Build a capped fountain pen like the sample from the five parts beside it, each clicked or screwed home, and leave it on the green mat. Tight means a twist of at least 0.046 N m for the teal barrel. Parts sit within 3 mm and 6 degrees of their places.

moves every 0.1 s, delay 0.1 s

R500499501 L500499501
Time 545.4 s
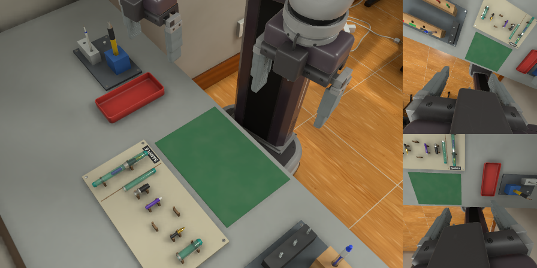C554 R481621391500600500423500564094e488504426 L535602340500600500424500565094e555494382

B500504497
B500514491
B500528483
B501541475
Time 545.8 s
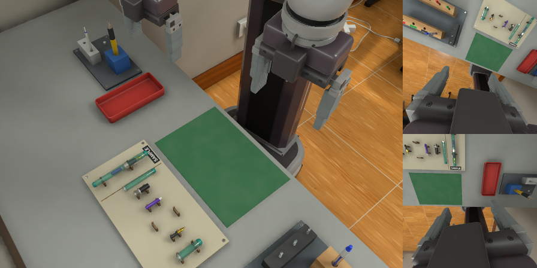C554 R482621390500600499425501566094e490504425 L535602339501600500425501566094e556494380

L506501497 B501550469
B501556466
B501557465
B502554466
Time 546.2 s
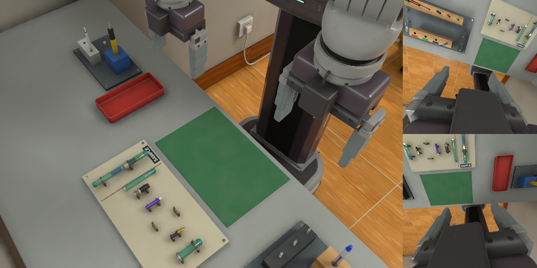C554 R494621380500600500431500573094e503504415 L542602323500600500432500573094e565494365

B502549470
B501540475
B500528483
B500514491
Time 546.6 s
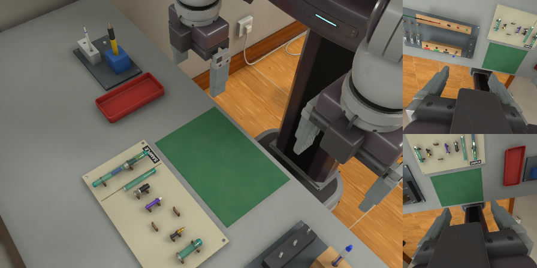C554 R503621370499600500438500578094e515504405 L545603310500600501439500579094e573494348

hold
hold
hold
hold
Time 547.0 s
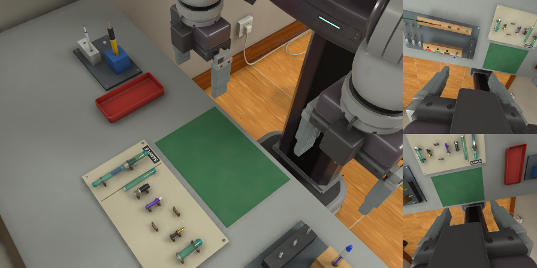C554 R503621371500600499439500579094e517504403 L544602310501600500440500580094e574494346

hold
hold
hold
hold
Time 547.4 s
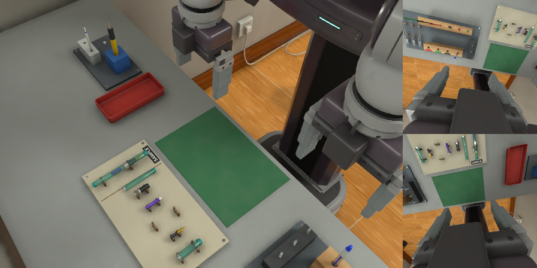C554 R504621370500600500439500579094e517504403 L545602309500600501439500580094e574494346

R492504503500500500460 L494504505500500500460
R484509503500500500460 L487511508500500500460
R472516503500500500460 L478520512500500500460
R460522504500500500468 L470527517500500500464
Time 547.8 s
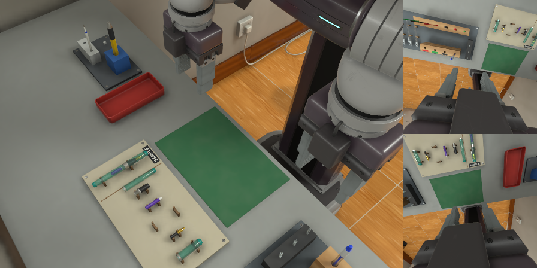C554 R498624371500600500438500579053e515506402 L541606312501600501439500580054e571496345

R455526505 L465532520
R453527505 L463533521
R453527505 L463534522
R454526505 L463534522
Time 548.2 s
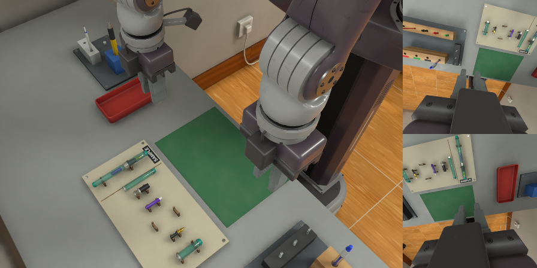C554 R478636373501600500439500579022e500516399 L526621320502600501439501580019e557504342

R454526505499501501500 L463534522499501502500
R456525505 L463535521
R466519504 L463535521
R477513503 L463534521
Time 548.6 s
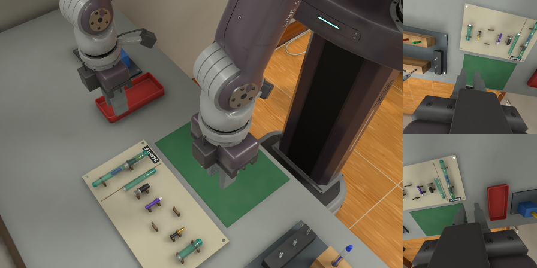C554 R459648375501600500439501579022e486529399 L509637329501600500440501580019e541517344

R488506502 L463534521
L463534521
L463534521
L464534520
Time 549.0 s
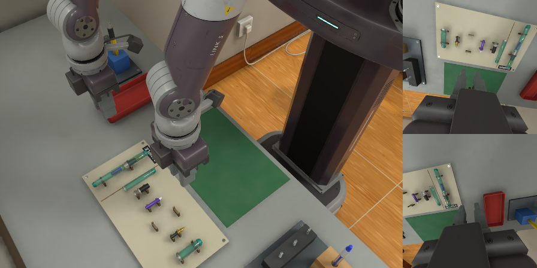C554 R454650376500600500439500579022e482534400 L492652339501600499440501580019e528534349

L468530517
L473524514
L484515509
L493506504
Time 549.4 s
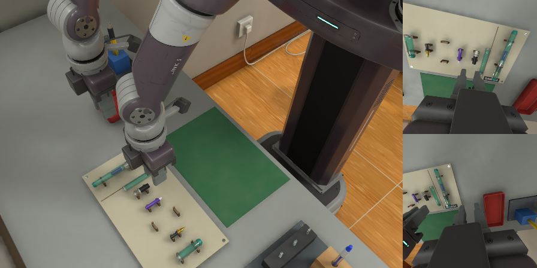C554 R454650376500600500439500579022e482534400 L479665346501600499440501580019e520551355

hold
L500499500
hold
hold
hold
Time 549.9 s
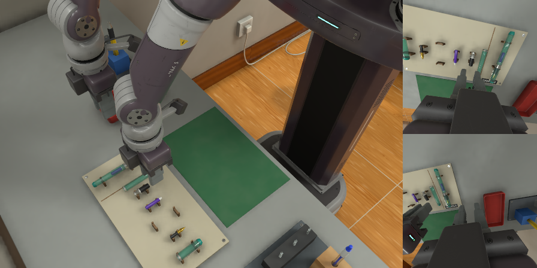C554 R454650376500600500439500579022e482534400 L478666347500600500440500580019e519553355

hold
R501499500
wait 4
R502498500 L502498500
hold
hold
hold
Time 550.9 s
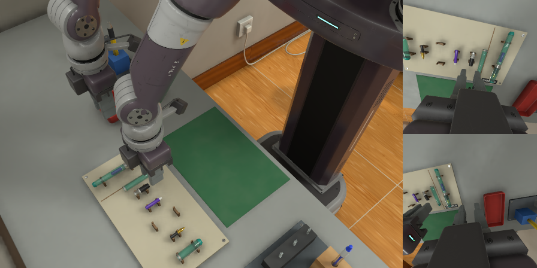C554 R454650376500600500439500579022e483534400 L478665347500600500440500580019e519553355

L500502500
L500506499
L500510499
L500513499501501500500
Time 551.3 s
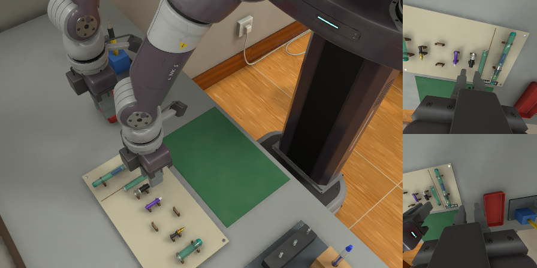C554 R454650376500600500439500579022e483534400 L478667346500600500440500580019e519554355

L500513500
L501511500
L501506500
hold
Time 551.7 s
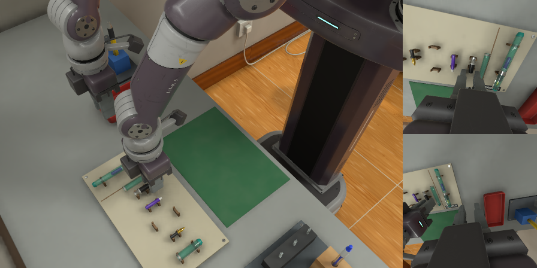C554 R454650376500600500439500579022e483534400 L478673346501600501441500581019e518560354

hold
L501499501500500500481
hold
L501500500
hold
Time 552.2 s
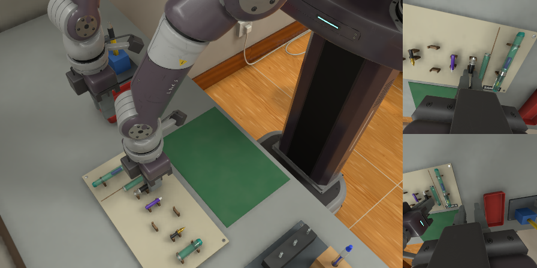C554 R454650376500600500439500579022e483534400 L478673346501600501441500581009e518561355

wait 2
L501496500
L502491500
L506484498500499501500
L512479496501499502500
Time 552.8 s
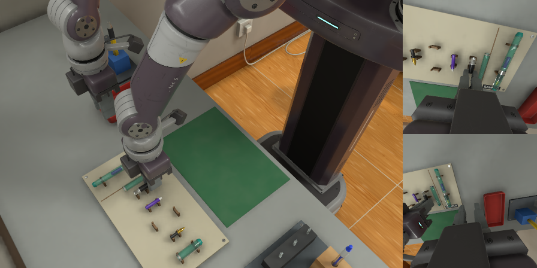C554 R454650376500600500439500579022e483534400 L478672346500600501441500581008e518559355

R502499500 L523476492504500503500
R503500498 L536476487506500504500
R507502489498500502500 L543476484507500504500
R513505479496500505500 L546476483507500504500
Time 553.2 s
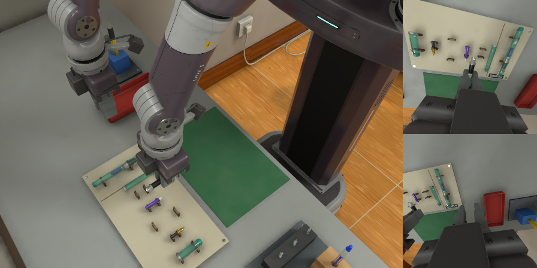C554 R454650375500600500439500579022e483534400 L487662343495600506440492580008e524545349

R519510468495500508500 L547475483508500505500
R523513459493500510500 L548475484508500505500
R524513455492500510500 L548476484508500505500
R526513454491500510500 L546477485508500505500
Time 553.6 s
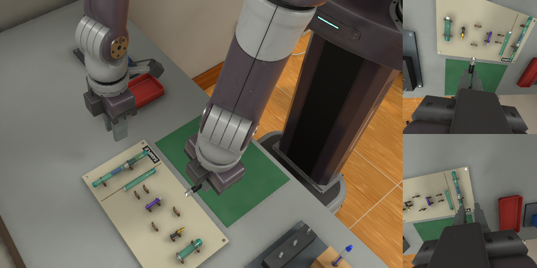C554 R461655361489599492439499579022e490537392 L507651335487598518442478578008e539532338

R527513453491499511500 L538480488507500504500
R526513454491499510500 L528485492505500502500
R522512460492500509500 L516492496
R518509468493500508500 L506497499501500500500
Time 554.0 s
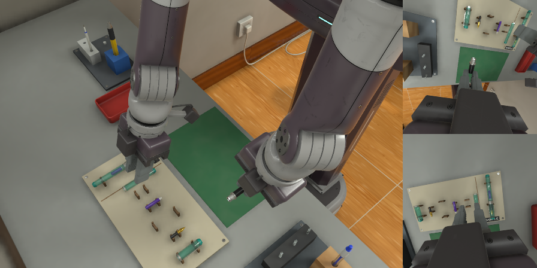C554 R473661340474595481439499579022e505548385 L523642328480594527443466575008e554525331

R511505480495500505500
R504502491
R501500498
hold
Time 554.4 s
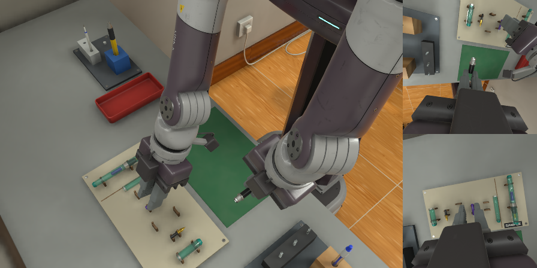C554 R478664330467591475439499579022e512557384 L525642328480594528443466575008e556525331

hold
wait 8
R500499502 L500499502
L499499503
hold
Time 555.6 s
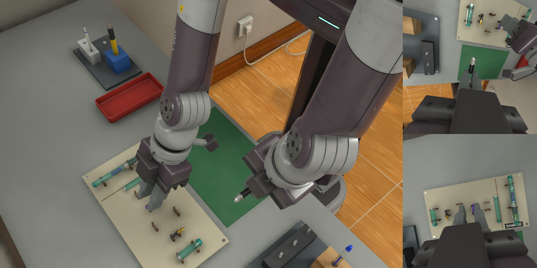C554 R478664330467591475439500579022e512557384 L525642328480594528443466575008e556525331

hold
hold
R499502503 L501499501
R498505504499500501500
R497510504
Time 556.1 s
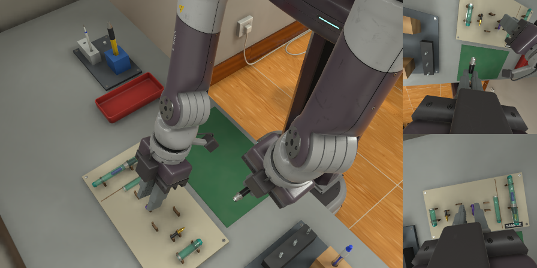C554 R477665331467591475439500579022e512557385 L525642328480594528443466575008e555524331

R498514503
R499514502
R500511502
R501506502
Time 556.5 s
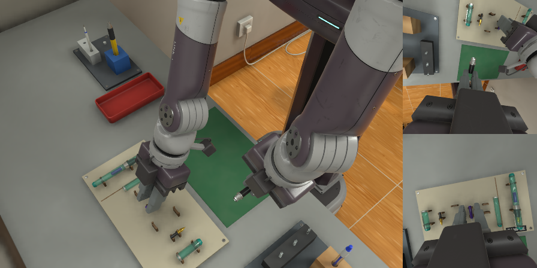C554 R476670331466591474439500579022e512563385 L525642328480594528443466575008e555524331

hold
R500499501
hold
R500499501500500500478
hold
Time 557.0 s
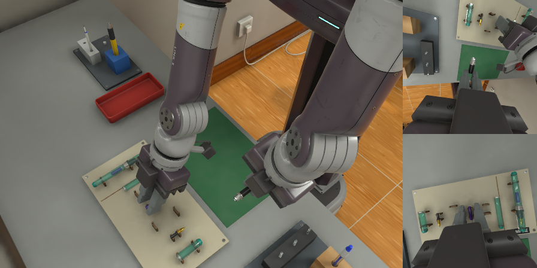C554 R476672331466590474439500579022e512565385 L525642328480594528443466575008e555524331

L500499501
hold
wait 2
R500496501
R500491502
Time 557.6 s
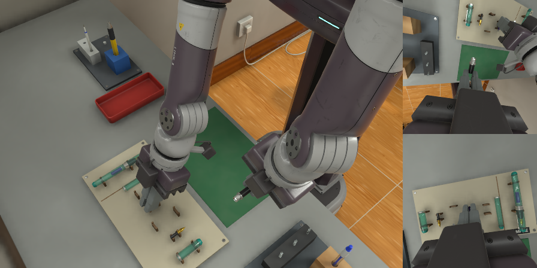C554 R476672331466591474439500579005e512564385 L525642328480594528443466575008e555524331

R500484504498500498500
R500478507495500496500 L499499503
R499475514490500492500 L493499509
R499473520485500488500 L486499517
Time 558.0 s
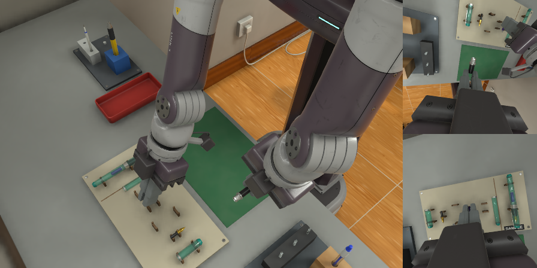C554 R476666333469590471439505579005e511558388 L524642328480594528443466575008e555524331

R498472524482500485500 L475499528
R498471526480500484500 L467499536
R498471526480500483500 L463499540
R499471525480500484500 L463500540500500501500
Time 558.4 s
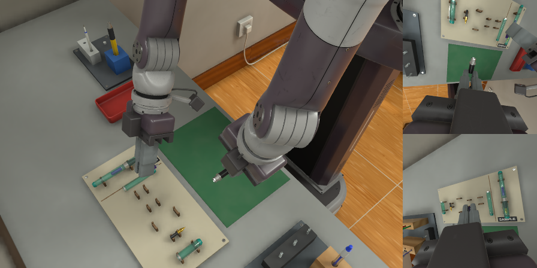C554 R476654342487584447443537574005e505546403 L514642340481594528443466575008e548525339

R499474521483500486500e483491527 L466500537
R499478517486499489500e486496521 L470499533
R501487510492499493500 L480499523
R501495504496500497500 L489499511
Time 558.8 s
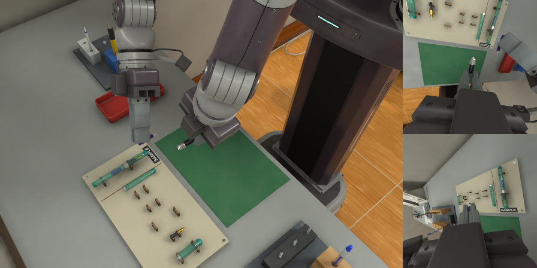C554 R475642352503569427453565560005e497541414 L500642357481594527443467575008e539526350

L496499504
R501498500
hold
hold
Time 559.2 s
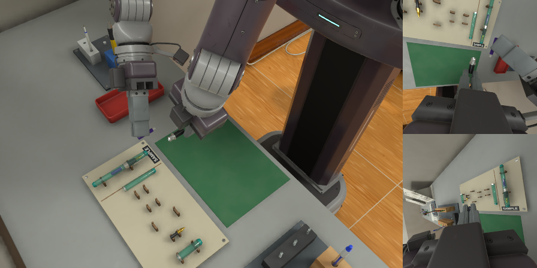C554 R475641353504566425455568558005e496541415 L496642360480594528443466575008e537526353

hold
hold
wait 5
R501499499 L502500499
hold
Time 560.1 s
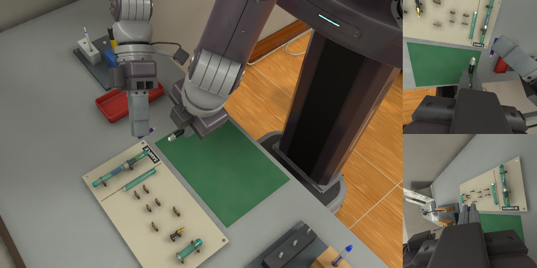C554 R475641353504566425455568558005e496541415 L496642360480594528443466575008e537526353

hold
hold
L496498506
L491498512
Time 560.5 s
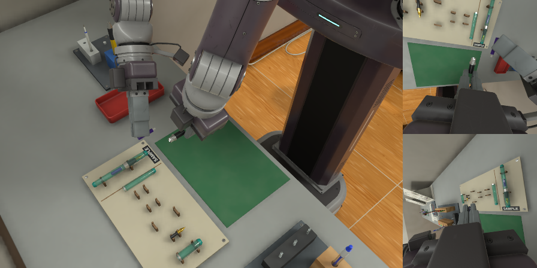C554 R475641352504566425455568558005e496541415 L496642360480594528443466575008e537527352

L490499514499501501500
L490498513
L493498510
L495499506
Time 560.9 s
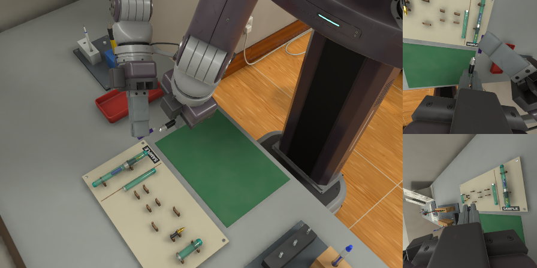C554 R475641352504566425455568558005e496541415 L492642365480594527444466576008e535527356

L496499501
L497499498
L497499497
L497499497
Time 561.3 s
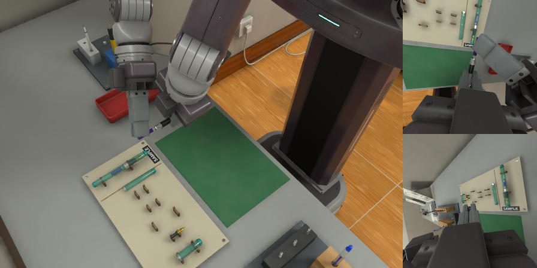C554 R475641352504566425455568558005e496541415 L490642366480594527444466576008e534527357

hold
hold
hold
L498499498
